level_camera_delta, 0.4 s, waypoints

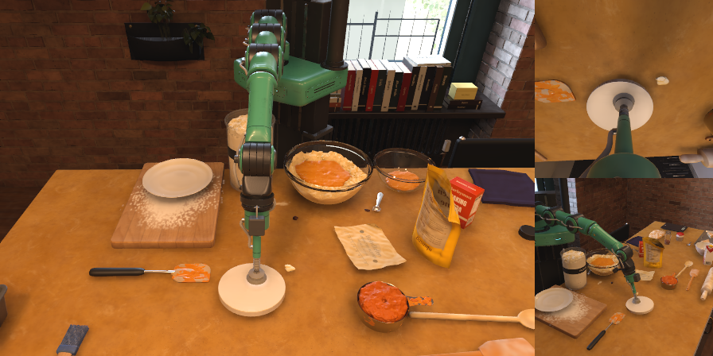R -20 676 587, -1 95 -31, 100 1 1, 0. Camera 687, 0 57 83, 100 0 0

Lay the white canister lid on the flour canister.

R500484501498500500500
